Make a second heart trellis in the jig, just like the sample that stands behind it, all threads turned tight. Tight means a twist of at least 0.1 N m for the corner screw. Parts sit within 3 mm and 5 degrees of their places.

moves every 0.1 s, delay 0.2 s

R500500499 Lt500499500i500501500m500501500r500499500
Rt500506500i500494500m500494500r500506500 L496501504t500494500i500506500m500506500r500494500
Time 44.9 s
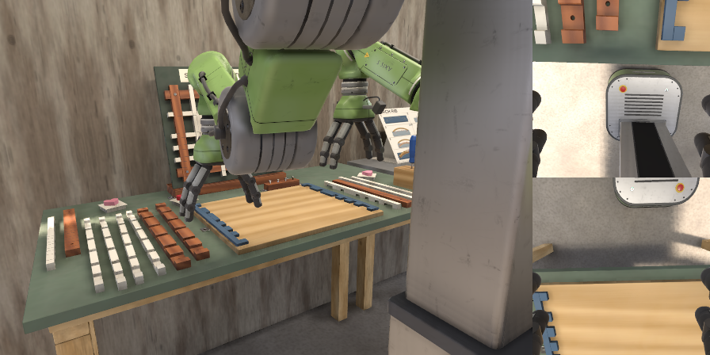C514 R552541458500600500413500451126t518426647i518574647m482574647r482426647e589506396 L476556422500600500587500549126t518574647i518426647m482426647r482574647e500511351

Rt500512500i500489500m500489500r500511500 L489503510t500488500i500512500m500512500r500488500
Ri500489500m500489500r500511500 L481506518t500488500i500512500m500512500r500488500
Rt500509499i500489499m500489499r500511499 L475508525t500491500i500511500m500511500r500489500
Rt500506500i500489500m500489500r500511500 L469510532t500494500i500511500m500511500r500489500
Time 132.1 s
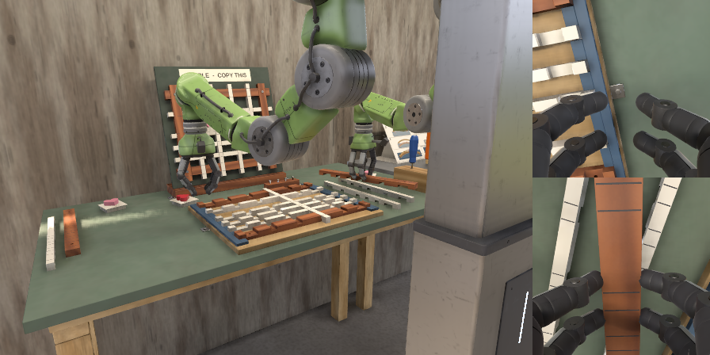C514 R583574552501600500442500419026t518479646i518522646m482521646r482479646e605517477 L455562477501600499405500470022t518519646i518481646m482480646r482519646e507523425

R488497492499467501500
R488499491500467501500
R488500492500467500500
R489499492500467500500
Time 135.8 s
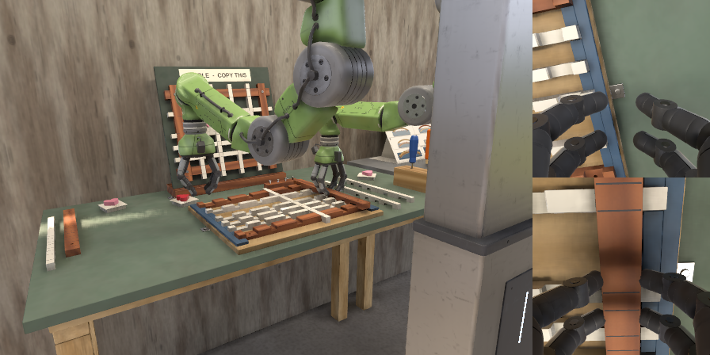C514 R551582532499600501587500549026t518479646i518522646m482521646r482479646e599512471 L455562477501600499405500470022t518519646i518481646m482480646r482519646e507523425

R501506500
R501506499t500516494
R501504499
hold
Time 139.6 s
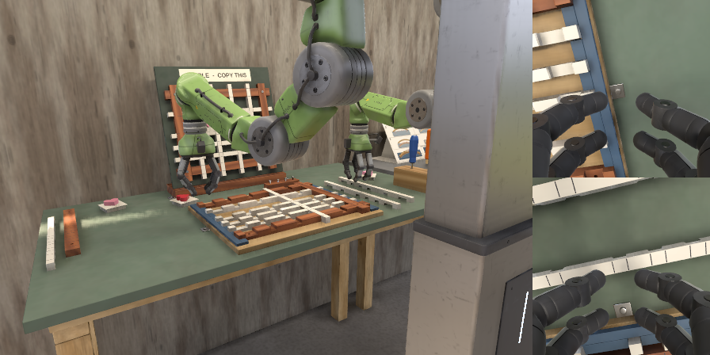C514 R581574548499600500517500401023t518480647i518519647m482519647r482481647e606514475 L455562477501600499405500470022t518519646i518481646m482480646r482519646e507524425

R522499510500542500500
R523499510500542500500
R523500510500542500500
R523502511500540500500
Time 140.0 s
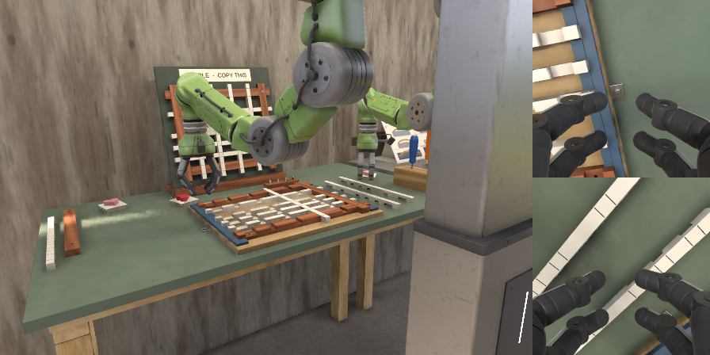C514 R589574552499600501465500406023t518480647i518519647m482519647r482481647e607516476 L455562477501600499405500470022t518519646i518481646m482480646r482519646e507524425

R523504511500535500500
R521506509500530500500
R516510506500521500500
R511512505500512499500
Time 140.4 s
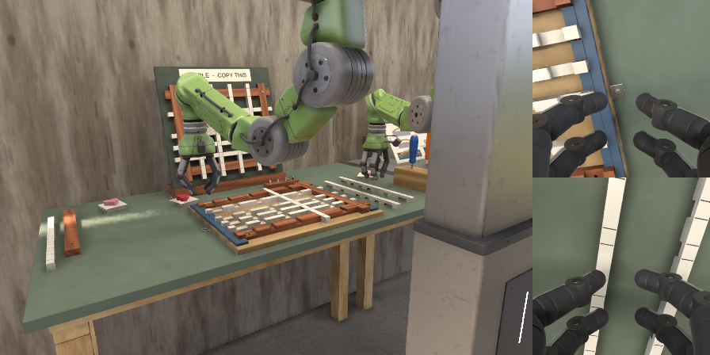C514 R599576557499600500419500442023t518480647i518519647m482519647r482481647e609518480 L455562477501600499405500470022t518519646i518481646m482480646r482519646e507524425

R506509502500505499500
hold
hold
hold
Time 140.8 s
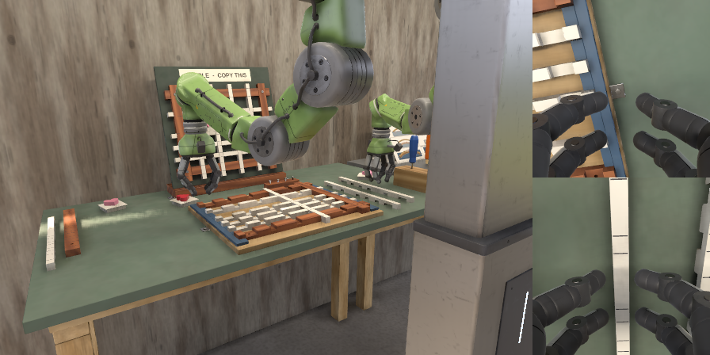C514 R602580559500600500413500451023t518480647i518519647m482519647r482481647e610519482 L455562477501600499405500470022t518519646i518481646m482480646r482519646e507524425

hold
R500507498
R500516498
R501518498
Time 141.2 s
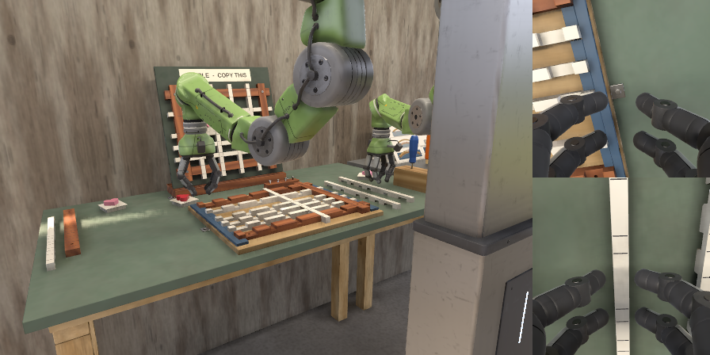C514 R602580559500600501413500451023t518480647i518519647m482519647r482481647e610519481 L455562477501600499405500470022t518519646i518481646m482480646r482519646e507524425

R501515499
R500511499
R500508499t500504500i500497500m500497500r500503500
R501504499t500506500i500495500m500495500r500505500
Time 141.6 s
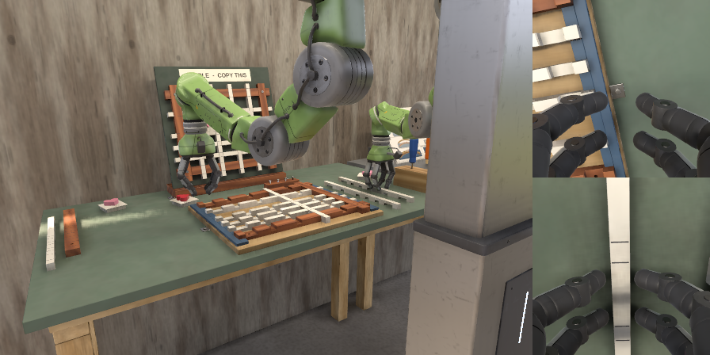C514 R602587558500600500413500451023t518480647i518519647m482519647r482481647e610521481 L455562477501600499405500470022t518519646i518481646m482480646r482519646e507524425

Rt500507500m500495500
R500500499t500505500i500495500m500494500r500505500
Rt500505498i500495498m500494498r500505498
Rt500511495i500485494m500485494r500514494
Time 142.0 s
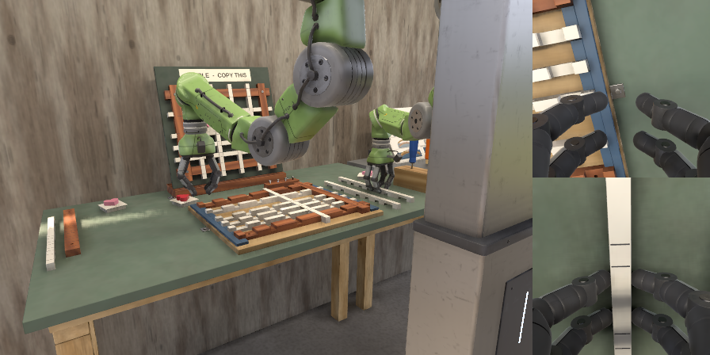C514 R602588558500600501413500451013t518486648i518515647m482515647r482485647e610522481 L455562477501600499405500470022t518519646i518481646m482480646r482519646e507524425

Rt500516492i500479489m500479489r500521490
Rt500513494i500481491m500482491r500518492
hold
Rt500513494i500481492m500482492r500519492
R501498499t500514493i500480491m500481491r500519491
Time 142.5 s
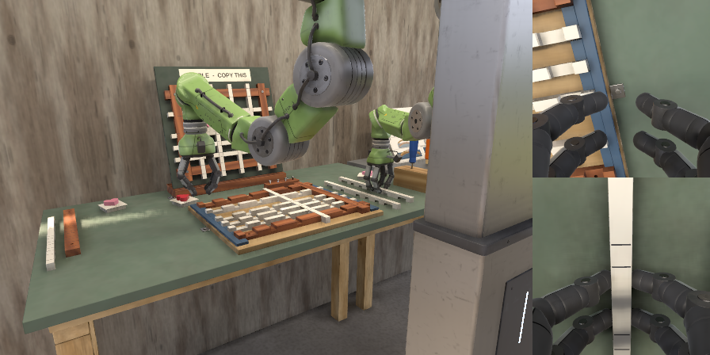C514 R602589558500600500413500451010t518487646i518514646m482513646r482487646e610522481 L455562477501600499405500470022t518519646i518481646m482480646r482519646e507524425

R501495499
R500486499
R498477499500499500500t500515493i500479490m500480490r500520490
R491470495500495500500i500478490m500478490r500521490
R482469491500489500500t500516492i500477489m500478489r500522489
